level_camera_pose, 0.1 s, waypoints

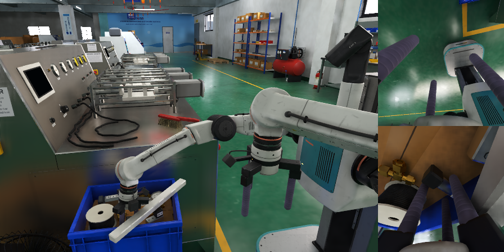R -251 696 759, -12 99 -9, 98 14 15, 52. L 182 398 522, 0 100 0, -20 0 98, 116. Camera 1252, 0 34 94, 100 1 0
R437674440488599491598514515052 L546599380500600500480500598116

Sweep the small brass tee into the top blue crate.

R437675440487599491598514515052
